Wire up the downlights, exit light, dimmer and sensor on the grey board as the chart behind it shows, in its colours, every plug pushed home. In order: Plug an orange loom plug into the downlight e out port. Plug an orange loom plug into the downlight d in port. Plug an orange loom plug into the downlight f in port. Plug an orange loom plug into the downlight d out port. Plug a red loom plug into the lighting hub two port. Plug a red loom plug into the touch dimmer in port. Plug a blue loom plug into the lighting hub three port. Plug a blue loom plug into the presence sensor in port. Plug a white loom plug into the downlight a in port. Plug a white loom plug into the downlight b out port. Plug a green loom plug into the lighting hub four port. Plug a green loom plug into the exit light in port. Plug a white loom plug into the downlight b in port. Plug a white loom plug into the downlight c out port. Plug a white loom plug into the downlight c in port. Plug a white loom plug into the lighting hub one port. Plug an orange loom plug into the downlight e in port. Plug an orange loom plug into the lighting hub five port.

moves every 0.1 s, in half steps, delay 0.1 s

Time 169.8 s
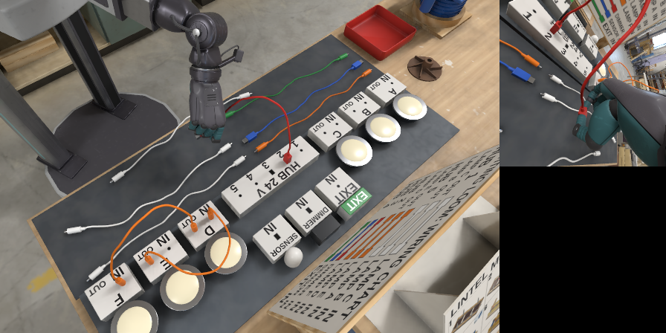C561 R475668369466594502536515408000t518535604i519560604m507532570r492528567l483530560e457612403

R579490483519494467500
R576492451520494468500
R575494429521494466500
R574496419520494465500
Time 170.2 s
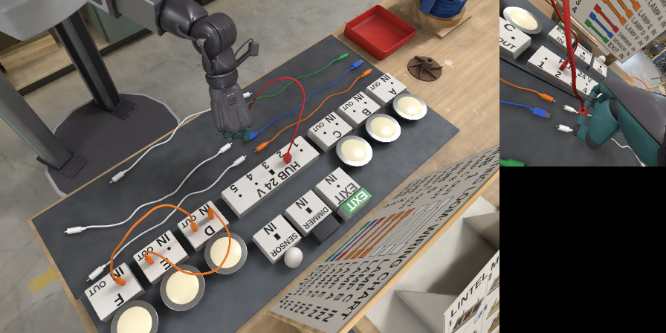C561 R493666365488598515543518412000t518535604i519560604m507532570r492528567l483530560e462608395

R574496416520494465500
R574496416520494465500
R574496416518496464500
R574498416517496466500
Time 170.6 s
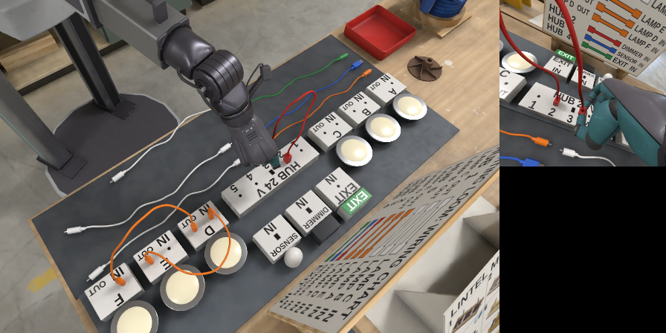C561 R510664348511595529552519417000t518535604i519560604m507532570r492528567l483530560e467609373

R574500416519494467500
R573504418519494467500
R567512424517496468500
R553526439514498474500
